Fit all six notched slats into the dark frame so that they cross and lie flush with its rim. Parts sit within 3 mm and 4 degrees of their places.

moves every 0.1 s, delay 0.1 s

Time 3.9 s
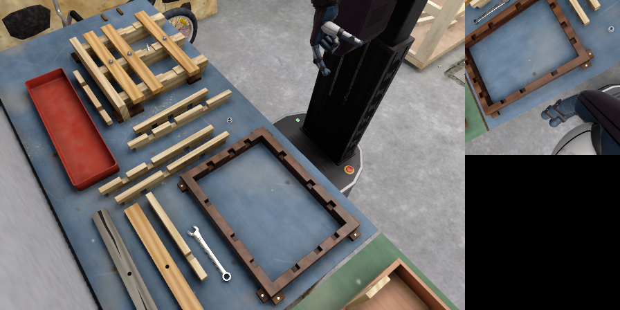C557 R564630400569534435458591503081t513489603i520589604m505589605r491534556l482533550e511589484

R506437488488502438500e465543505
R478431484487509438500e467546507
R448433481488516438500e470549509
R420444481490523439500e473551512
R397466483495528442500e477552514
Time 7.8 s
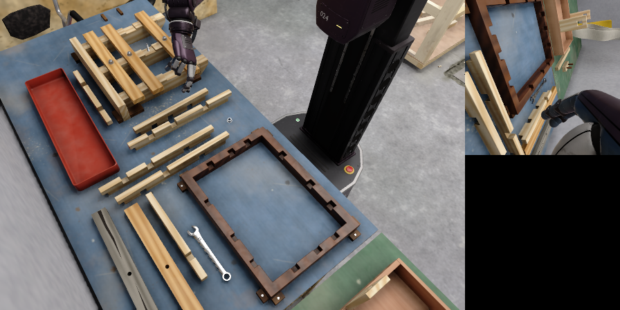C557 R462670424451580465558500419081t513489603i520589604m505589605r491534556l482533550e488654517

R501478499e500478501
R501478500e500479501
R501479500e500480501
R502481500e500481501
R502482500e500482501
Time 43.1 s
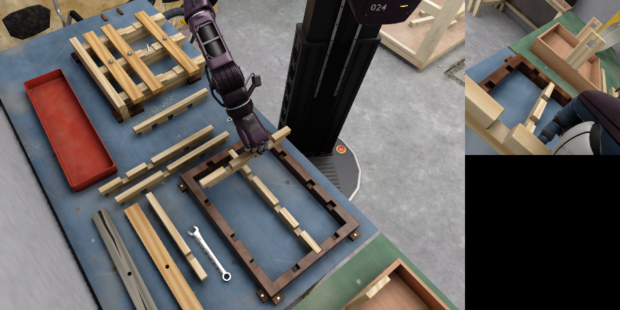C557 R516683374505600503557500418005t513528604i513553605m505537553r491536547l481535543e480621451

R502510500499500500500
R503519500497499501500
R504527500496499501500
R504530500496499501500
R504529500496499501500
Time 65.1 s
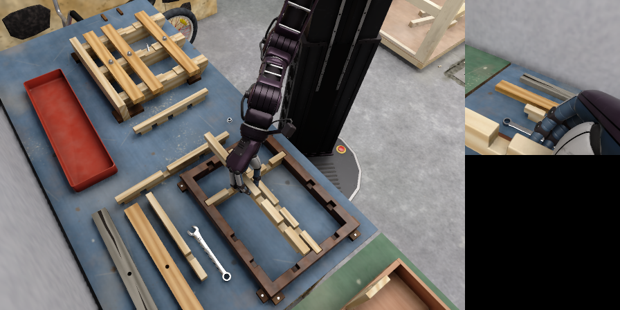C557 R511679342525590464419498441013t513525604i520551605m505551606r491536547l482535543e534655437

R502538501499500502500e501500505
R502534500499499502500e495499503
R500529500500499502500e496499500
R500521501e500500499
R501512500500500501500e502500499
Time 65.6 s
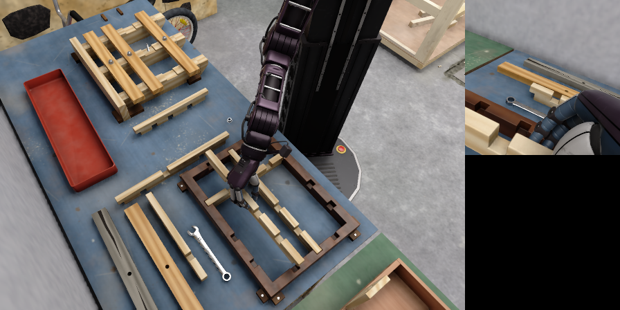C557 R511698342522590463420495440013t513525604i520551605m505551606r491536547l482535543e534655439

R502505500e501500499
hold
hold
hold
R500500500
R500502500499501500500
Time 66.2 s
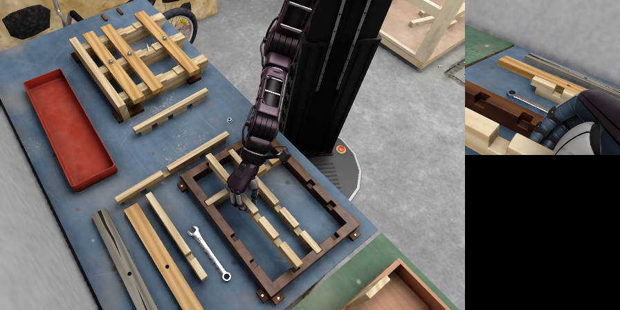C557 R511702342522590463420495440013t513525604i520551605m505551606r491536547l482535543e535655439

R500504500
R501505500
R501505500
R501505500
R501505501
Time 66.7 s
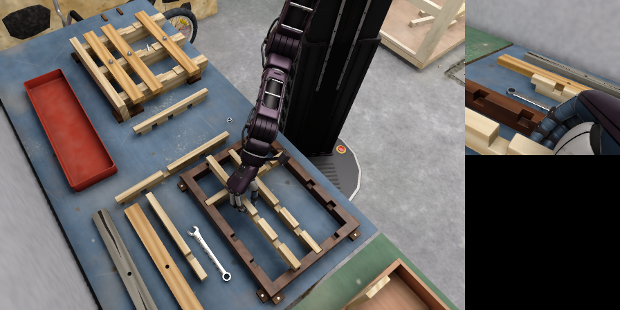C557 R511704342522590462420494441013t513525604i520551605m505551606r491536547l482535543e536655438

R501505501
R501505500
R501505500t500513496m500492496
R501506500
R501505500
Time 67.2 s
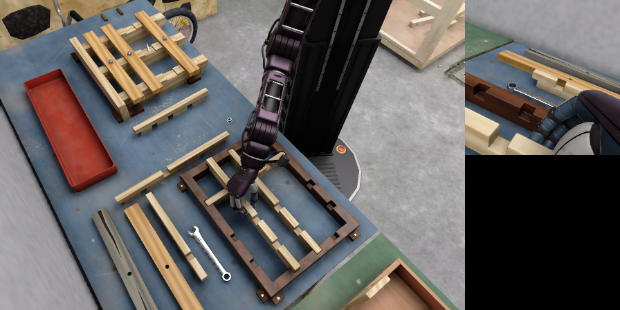C557 R511707342522590462420494441013t513525604i520551605m505551606r491536547l482535543e536655437

R501505501
R501505501
R501505500
R500505500
R500505500
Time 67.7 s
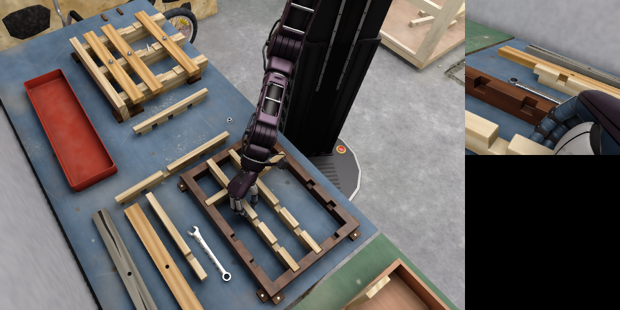C557 R511710342522590462420494441013t512525604i520551605m505550605r491536547l482535543e537655436

R501505500
R501504500
hold
hold
hold
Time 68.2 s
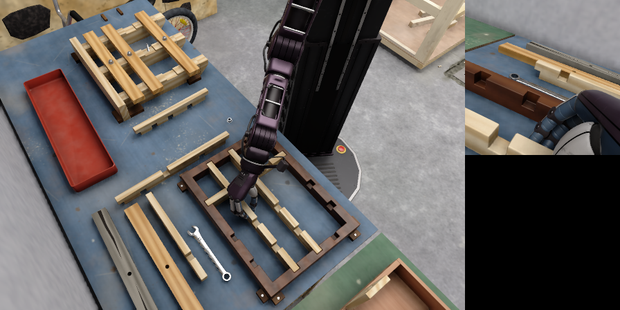C557 R511713342522590462420494441013t512525604i520551605m505550605r491536547l482535543e537655435

Rt500508498i499497499m500495498
Rt500501500i500499500m500499500
R501499500t500498500i500502500m500502500
Rt500496500i500504500m500504500
R501496500t500493500i500508500m500510500r500500501l500500501
R501491500t500493500i500508500m500510500r500499504l500500502
R500484500t500497500m500506500r500499503l500499502
R499478500r500499505l501498505
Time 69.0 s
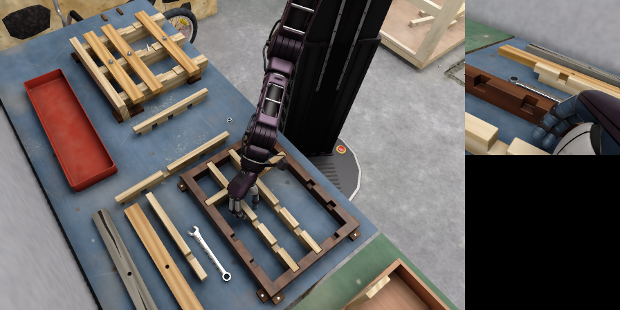C557 R511710342522590462420494441030t512517605i520560605m506561606r491535549l481535544e537655436

R493476501r500499504l500499503
R485478501500500499500r500499504l500500503
R473483501500500498500r500500502l500500501
R464488502501501498500r500500502l501500501
R456494503501502498500
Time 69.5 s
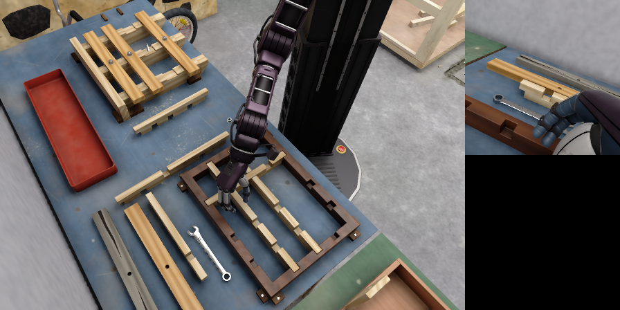C557 R502700343523590462419496441031t513517605i520561605m506561606r491534555l482533548e530654438

R453498502501501498500l500500501
R457499502500501498500
R464499502500501498500
R475499502
R484499501501501500500
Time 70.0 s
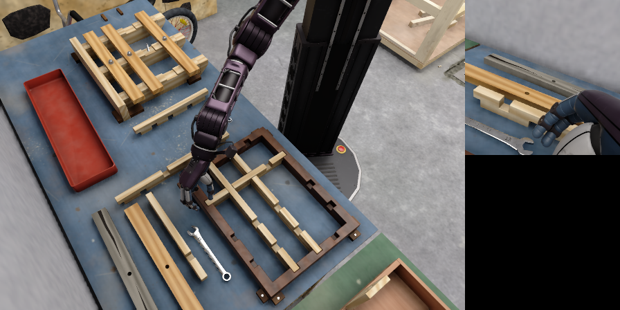C557 R480699344526589463418500443031t513517605i520561605m506561606r491534556l482533550e515646435

R493499501
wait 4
R502500500
hold
R502500500
hold
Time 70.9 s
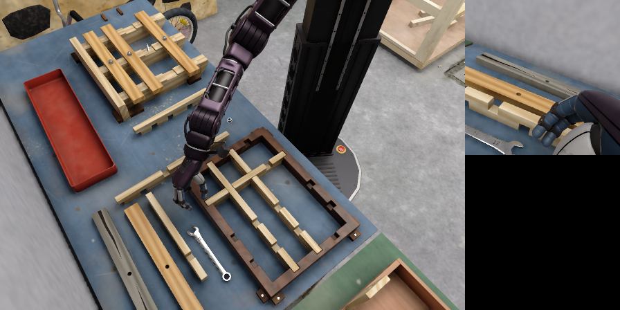C557 R477699344525589463418500443031t513517605i520561605m506561606r491534556l482533550e512645434

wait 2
B502496500
B508486502
B516473504
B521463505
B522461504
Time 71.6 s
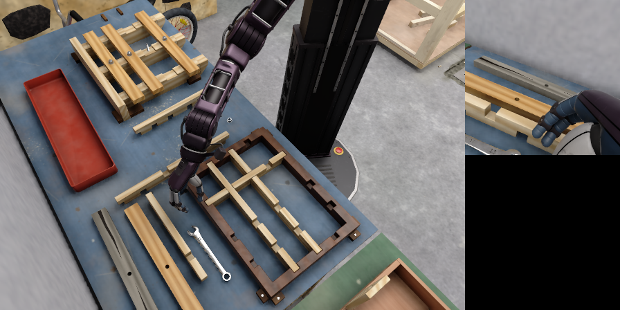C557 R474698341525589463418499443031t513517605i520561605m506561606r491534556l482533550e507645430

B518468504
B510483502
hold
hold
hold
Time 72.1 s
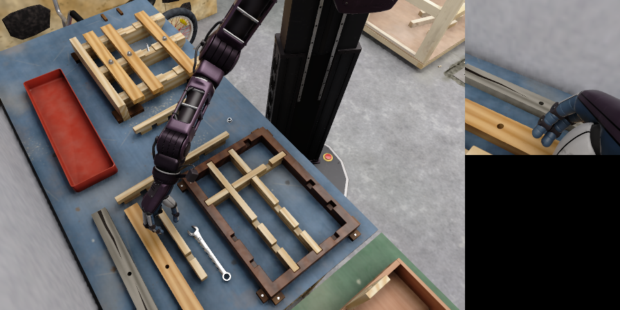C557 R461699329526590464419500442031t513517605i520561605m506561606r491534556l482533550e495645421

hold
hold
hold
hold
hold
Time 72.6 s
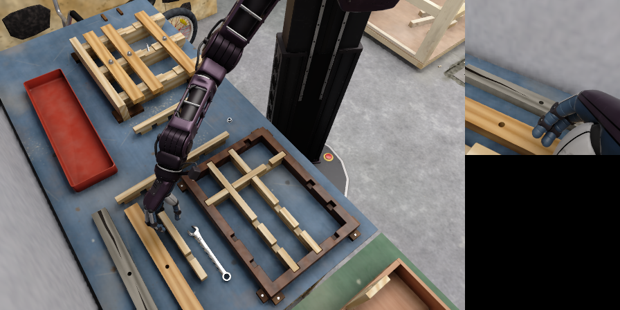C557 R462699330526589464419500442031t513517605i520561605m506561606r491534556l482533550e495645421

hold
hold
R500505499
R501512499
R501520499
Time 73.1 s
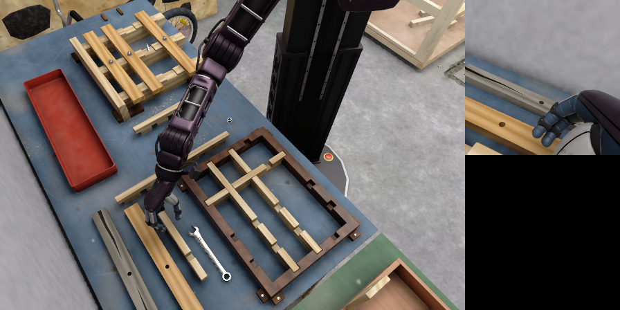C557 R462700330526590464419500442031t513517605i520561605m506561606r491534556l482533550e495645420

R501525499
R501523499
R501518500
R501512501
R501507501
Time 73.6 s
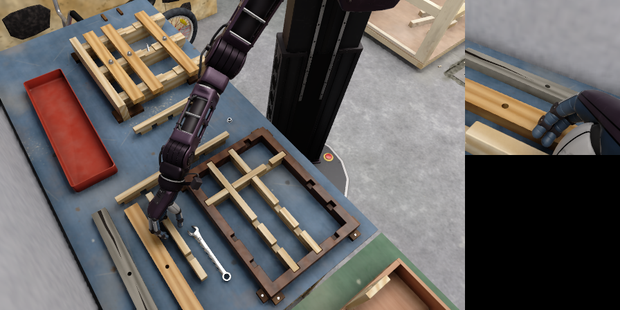C557 R462711330526589464419500442031t513517605i520561605m506561606r491534556l482533550e497645414

hold
R501500500
hold
hold
Rt500505500i500496500m500494500l501499501
hold
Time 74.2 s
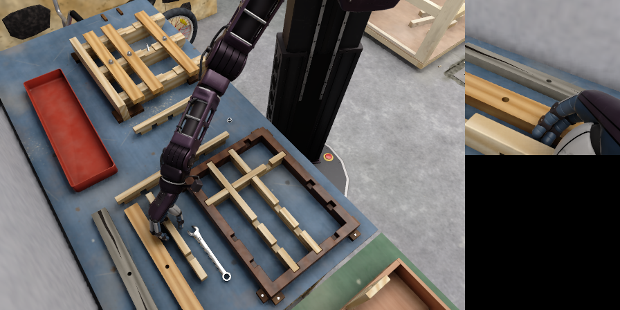C557 R462713330526590464419500442031t513518605i520561605m506561606r491534556l482533550e497644413

Rt500505500i500496500m500494500
Rt500505500i500496500m500494499
Rt500504500i500496500m500494499
Rt500504500i500496500m500494500
Rt500499500i500496500m499500500
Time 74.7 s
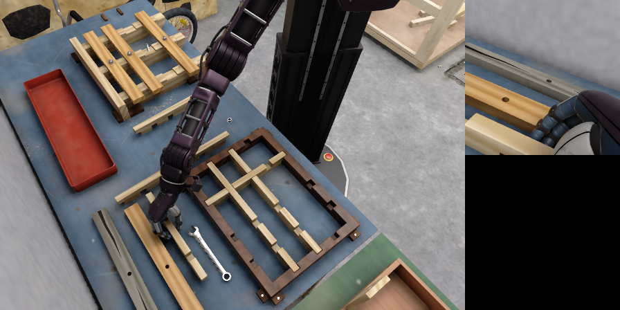C557 R462713330526589464419500442017t513524605i520554605m506552605r491534556l482532550e497644413

R501498500i500496500
R501497500i500496500m500501499
R501494500t500505499i499500500m500497499
R501489501t501511497i499499499m500495498r500500498l500501499
R501481501t501516496i499496498m500493498l500500498
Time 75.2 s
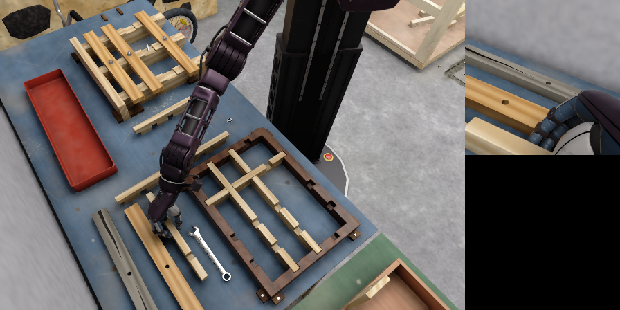C557 R462711330526590464419500442016t512523605i520552606m505552605r491534556l482532550e497644413

R501473500i499494498r500500497l501500498
R501466500i499493498m500493497l501500498
R501461500m499492497r500500498l501500498
R501460501r500500498l500500498
R501460501r500500498l500500498
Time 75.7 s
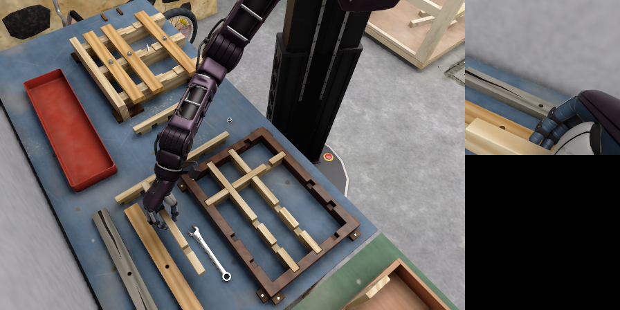C557 R462695330526590464419500442013t513525605i519552605m505551605r492534553l483533547e495645420

R501460500
R502460499m500493497r500500498l500500498
R501460500
R502461500500499500500
R502460500r500501498l500501499
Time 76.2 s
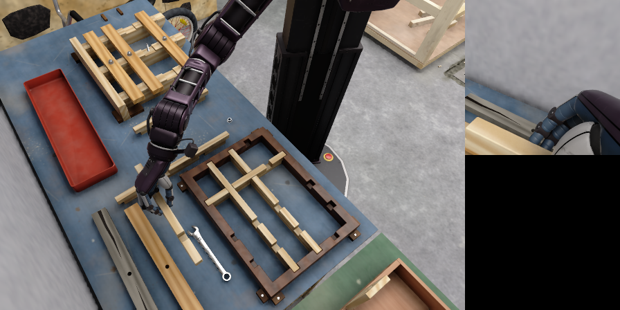C557 R462674330526590464419500442013t513525605i519552605m505551605r492533550l482533545e490642424

R505462500500497500500
R512468499500493500500e486488501
R522476498500487499500
R535485497500480499500r500501499l500501499
R545492497500473500500
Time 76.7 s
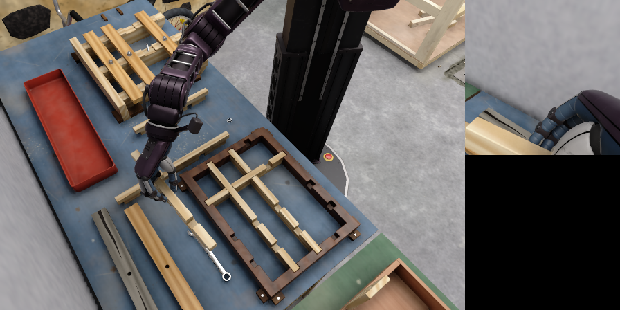C557 R468658329531589468427500431013t513525605i519552605m505551605r492534548l482534544e484637425

R551496496500469500500
R554498496499468499500
R556499495499467499500
R557500495500467499500
R557500495500466499500i500494498r500501499
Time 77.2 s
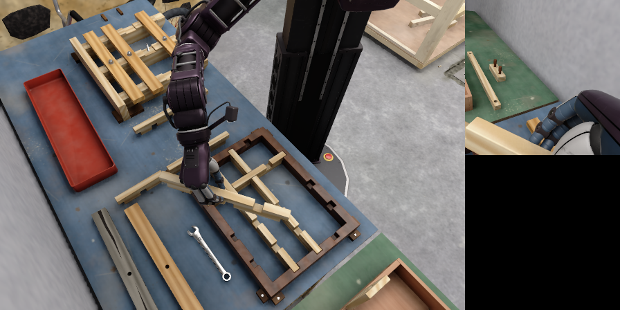C557 R496657328543589489476500403013t513525605i519552605m505551605r492535547l482535543e481633422

R556500495500466499500
R557499495500467499500
R557499495500468499500e510496465
R553502495500470499500e509492464
R546506496500473499500e511493467
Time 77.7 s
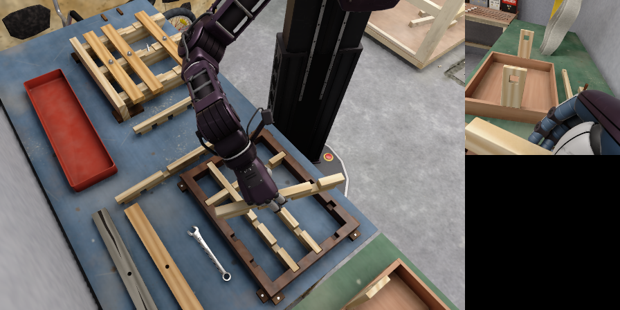C557 R523657327544589514529501404013t513525605i520551605m505551605r492536547l482535543e483631407

R535513498500480499500e513498476
R525520498499486499500e511500484
R513527499e509504493
R504532500500498500500e508508499
R501534501
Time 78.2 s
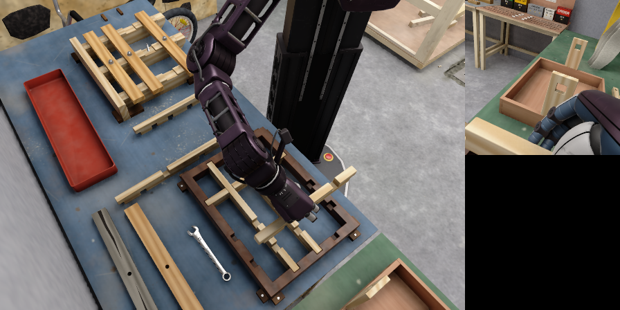C557 R539667326538588527558500419013t513525605i520551605m505551605r492536547l482535543e489630396

R501535501
R501535501
R501534501
R501534501
R501533500
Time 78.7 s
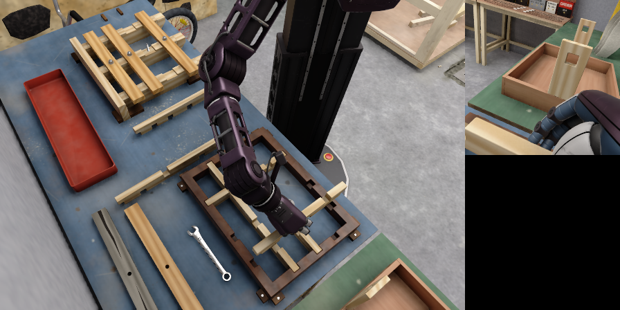C557 R539686326538588528559500419013t513525605i520551605m505551605r492536547l482535543e495636396

R501530501
R501525501
R501518501
R501511500
R500505500
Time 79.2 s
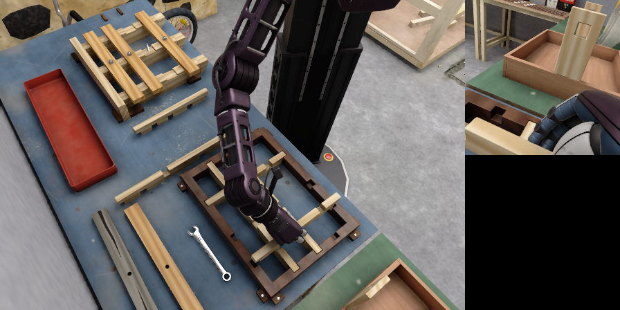C557 R539700326538588528559500419013t513525605i520551605m505551605r492536547l482535543e503639394

hold
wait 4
R500499501
hold
hold
hold
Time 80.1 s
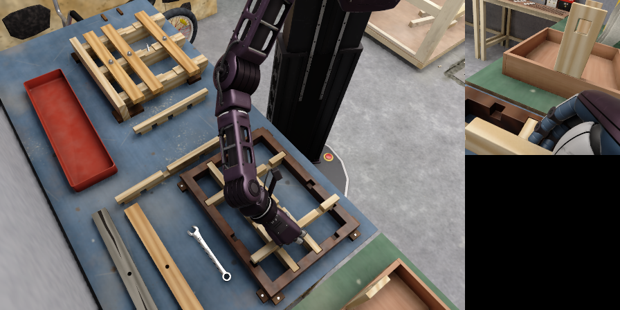C557 R538700326538588527558500419013t513525605i520551605m505551605r492536547l482535543e503639393

hold
R501502501499500500500m500492496
R502504501
R502505500499500500500
R502504500499499500500
R501505501
R501505501499500500500
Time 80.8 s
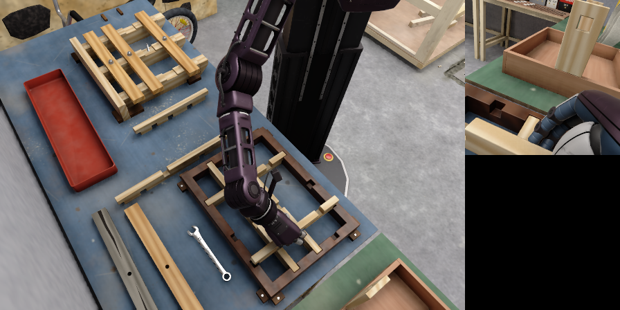C557 R539703326538589526559499419013t513525605i520551605m506551605r492536547l482535543e505640393

R500505500
R501505501
R501505501
R501504501
hold
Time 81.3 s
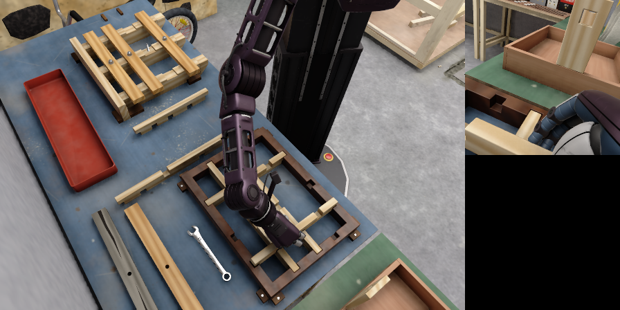C557 R539706326538589526559498419013t513525605i520551605m506551605r492536547l482535543e507640392

hold
hold
R501500501501500500500
R501501500502500500500
R501502500502500499500
R500503500
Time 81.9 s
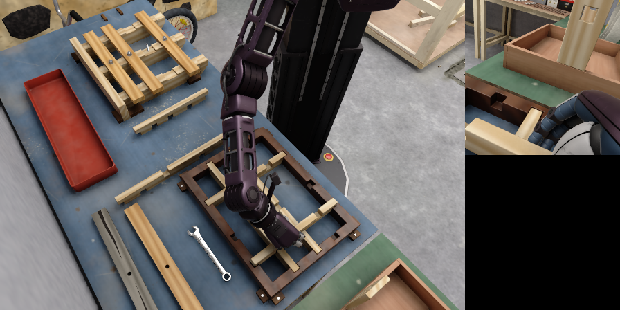C557 R539707326538588527559499419013t513525605i520551605m506551605r492536547l482535543e508640391

R500504500
R501505501
R501505501500500501500
R501505500
R501505500
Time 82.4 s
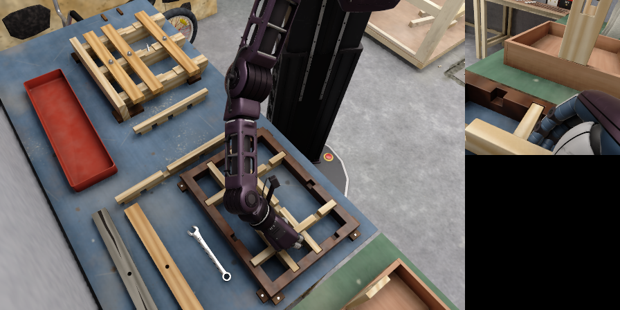C557 R539709326539588528559500419013t513525605i520551605m506551605r492536547l482535543e510640389

R501505500
R501505501
R501504501
hold
R501499501
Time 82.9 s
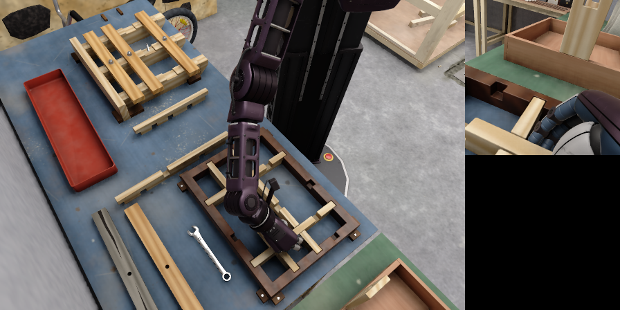C557 R539712326539588528559500419013t513525605i520551605m506551605r492536547l482535543e513639386

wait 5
Rt501513496i499496499m499493497
Rt501506499i499498500m500497499
Rt500499500i500501500m501500500
R500499500t500498500i500502500m500502500
R500498500t500496500i500504500m500504500
R501494501t500492500i500508500m500509500r500500501l500500501
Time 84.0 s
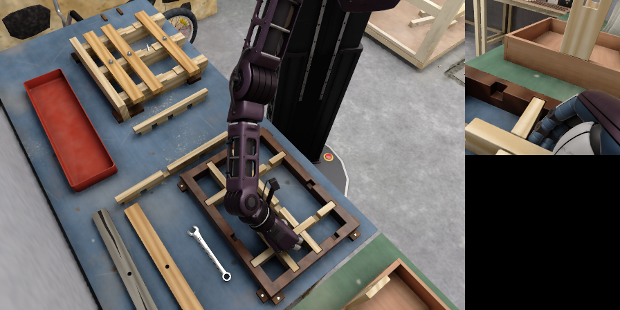C557 R539712326538588528559500419017t513523605i520552605m506552605r492536547l482535543e512639387

R501490501m500508500r500499503l500499503
R501482501t500497500i500505500r500498506
R501474501m499502500r500499504l501498505
R501465501i500501500l500500503
R501460501r500500502
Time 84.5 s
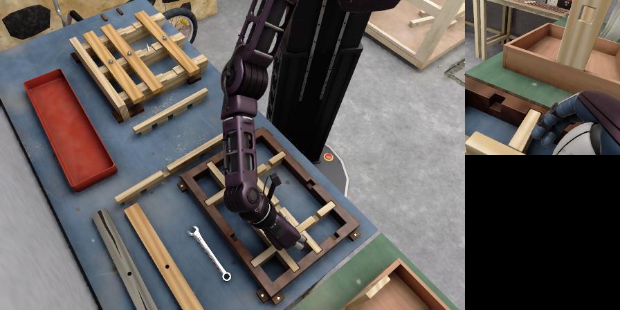C557 R539704326538588528559500419031t513517605i520560605m506561605r492534552l482533546e506640391

R501456502l500500501
R501455501l501499502
R501454501r500500502
R501454500
R501454500
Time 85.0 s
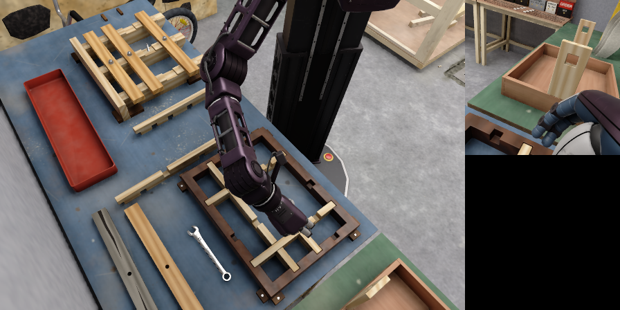C557 R539682326538588527559500419031t513517605i520561605m505561605r492534554l482533550e495635396

R501455501
R501460501
R501466501e487483495
R501476500e488484495
R501484500e491488497
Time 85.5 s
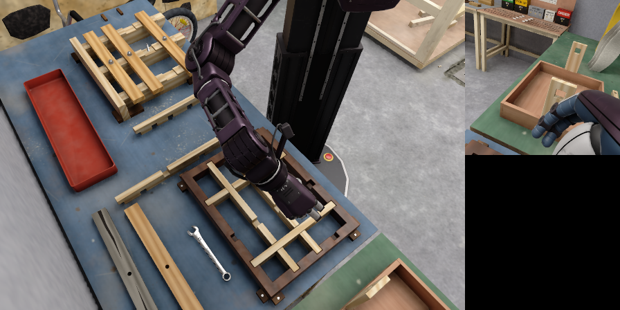C557 R539660326538588528559500419031t513517605i520561605m505561605r492534555l482533550e488628395

R501492501
hold
R501500501
hold
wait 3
R502499501498499499500
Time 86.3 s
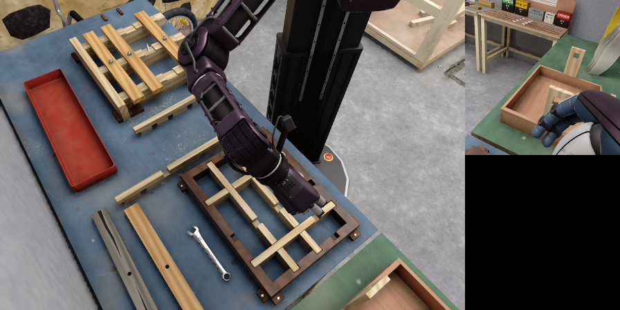C557 R539656326538588528559500419031t513517605i520561605m505561605r492534555l482533550e485625394

R502499502495498499500e502506505
R502498503492497498500e504511509
R500498504489496498500e505515513
R497499506486496498500e506518518
R492500507484497499500e507521523
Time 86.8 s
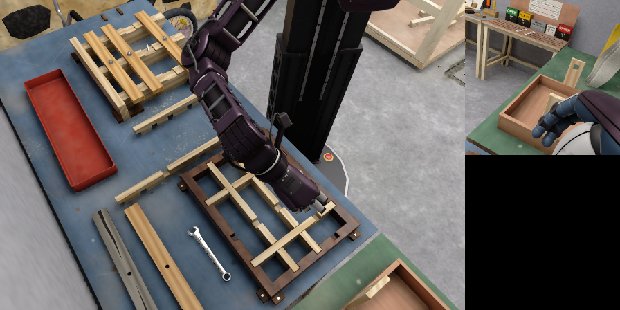C557 R539655326540590520562489422031t513517605i520561605m505561605r492534555l482533550e487629397

R485500509481499501500e508522529
R476501511480501503500e509522535
R466504515479503506500e509522540
R456507520480506509500e510520545
R447508526481508513500e510516549
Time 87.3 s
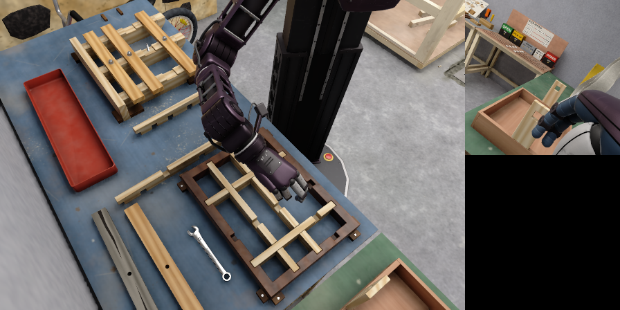C557 R528656330536592488563466431031t513517605i520561605m505561605r492534555l482533550e491640414

R439509533484510518500e510511551
R434508540487511522500e510506553
R433506547490511524500e510501552
R434503552494510526500e509497550
R439499554498509527500e509494546
